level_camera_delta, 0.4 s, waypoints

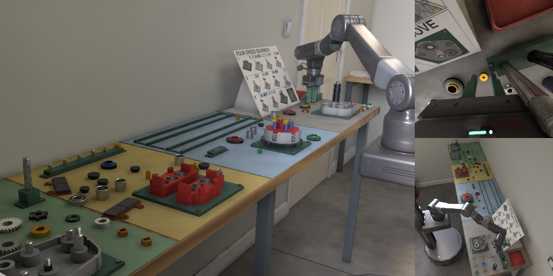R 508 409 2148, 0 100 0, 74 0 67, 31. Base. Camera 1283, 1 27 96, 100 -3 0

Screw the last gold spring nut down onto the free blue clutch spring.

R500509500500500500469 B500500500
